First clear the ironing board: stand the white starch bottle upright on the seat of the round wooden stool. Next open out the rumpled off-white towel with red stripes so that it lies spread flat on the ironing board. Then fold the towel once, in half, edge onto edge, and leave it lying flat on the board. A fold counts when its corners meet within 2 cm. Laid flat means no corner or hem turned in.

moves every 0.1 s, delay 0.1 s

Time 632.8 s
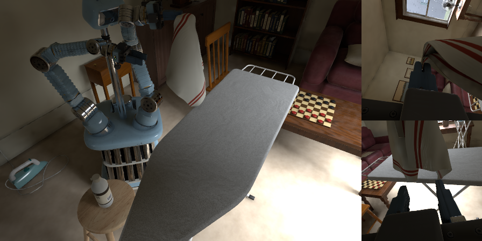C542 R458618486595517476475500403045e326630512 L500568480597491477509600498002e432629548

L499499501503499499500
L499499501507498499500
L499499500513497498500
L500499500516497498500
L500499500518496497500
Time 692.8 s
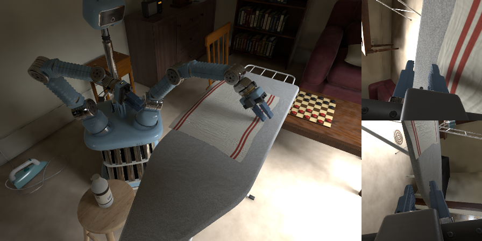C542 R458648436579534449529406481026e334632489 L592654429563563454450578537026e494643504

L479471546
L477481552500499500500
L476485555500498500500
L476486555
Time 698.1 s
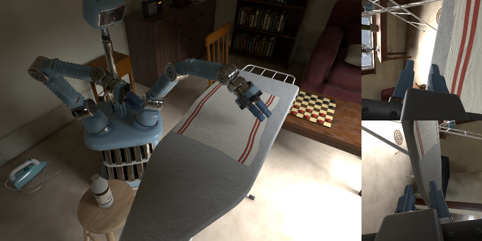C542 R457648436579534449529406481026e334632489 L587648424566554447457584532026e494641508

L527496556504492504500
L527496556504492504500
L526498555503492503500
L522506547502493503500
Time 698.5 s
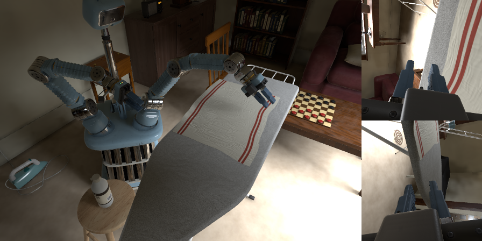C542 R458648436579534449529406481026e334632489 L597647446568559457449580531026e496641514

L517516537502494502500
L509523521
L503522509
L501519501
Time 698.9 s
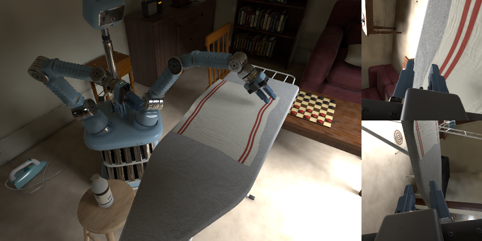C542 R457648436579534449529406481026e334632489 L602655455569561461446579529026e496639520

L503514498
L509508494
L516503490e513515476
L521502487
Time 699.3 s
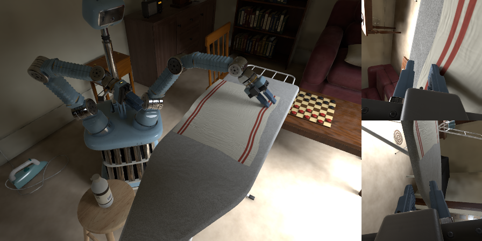C542 R457648437579534449529406481026e334632489 L605658454569561461446579529025e498641516

L520498487
L512483494498500497500
L500467503496500494500
L482462521496500494500
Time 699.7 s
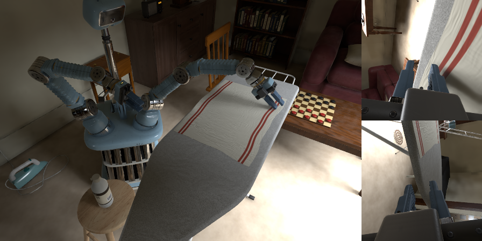C542 R458648436579534449529406481026e334632489 L611654451571558460449581528026e502646511

L469471536
L463483545
L462487547
L461489547501501500500
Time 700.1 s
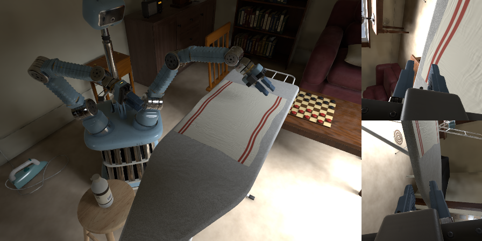C542 R457648436579534449529406481026e334632489 L598645466573555459451583526026e490634531

L461488547501501501500
L461488547
L461488547
L461488547501500501500
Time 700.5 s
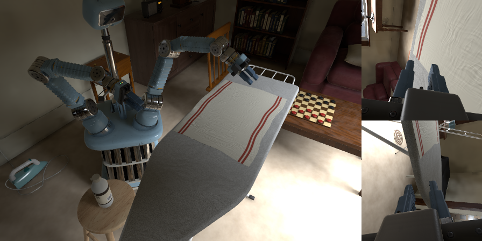C542 R458648436579534449529406481026e334632489 L582641484572556459451583527026e480633555

L461488547
L462488547
L463488545501501501500
L469490538
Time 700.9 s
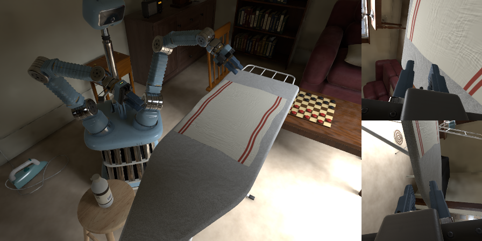C542 R457648436579534449529406481026e335632489 L566637503571556459451583528026e470637573

L476492528
L486495516
hold
hold
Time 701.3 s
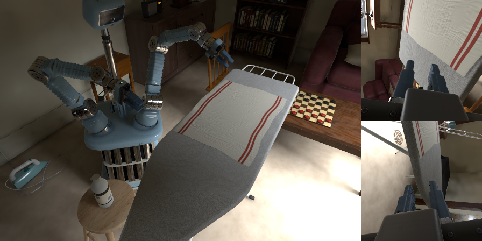C542 R457648437579534449529406481026e335632489 L561636509571557459451582529026e465639579

L500498500500500501500
hold
hold
R510502496501500502540 L494506504500499499540
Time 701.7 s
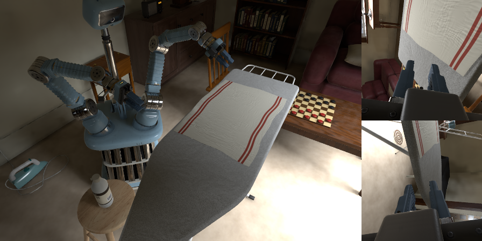C542 R458648436579534449529406481026e334632489 L561636509571557459450582529026e466639579

R523505491503500504500 L490515509500498499500
R537510485505500506500 L485526513499496499500
R544512482505501507500 L483532515499496499500
R548515481506501508500 L481535517499496499500
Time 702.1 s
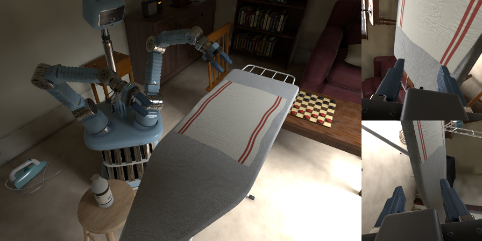C542 R470652432576543451536410476066e347637473 L556645513573556461450583526066e458642584

R547514482505501509500 L482533517500496499500
R538511485504500507500 L485526514500497499500
R528507489503500505500 L488519510500498500500
R515503493 L492510506499499500500
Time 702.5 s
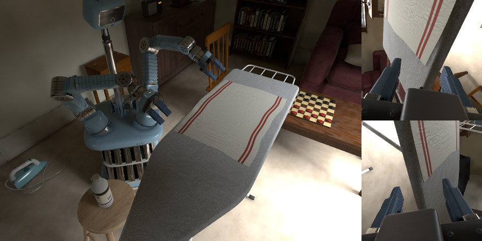C542 R486657426570554453545416471066e368644463 L551657518576555464451584523066e448646589

L496503503
hold
R498497501
hold
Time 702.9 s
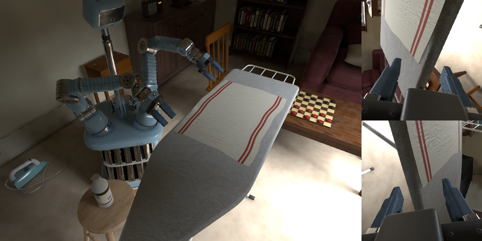C542 R488657425570554453545416470066e370645463 L550658518576554464450584523066e447646590

hold
R506508496501500501520 L506508496501500501520
R513519491 L513519491
R518527487502500502500 L517526487501500502500
R516525489501500502500e518515489 L515524489501500502500
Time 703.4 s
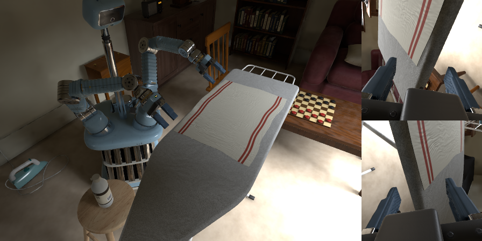C542 R492664422569556454547417469086e375648461 L554664515575556465449583523086e450644587

R510519493 L509519493
R504515497 L503515498
R498511501 L498510502
R494509503 L495507504
